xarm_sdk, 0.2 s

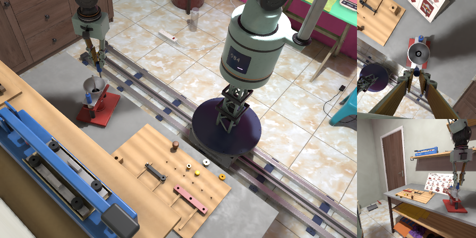R 674 -414 255, 0 0 -100, 44 -90 0, 21. Camera 1284 482 1262, -49 -34 -80, -65 76 7
arm.set_servo_cartesian([674.4, -414.3, 254.8, -179.7, 0.2, 25.8])
arm.set_gripper_position(100)

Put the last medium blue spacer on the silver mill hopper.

arm.set_servo_cartesian([674.5, -414.4, 249.8, -180.2, 0.1, 25.8])
arm.set_gripper_position(52)
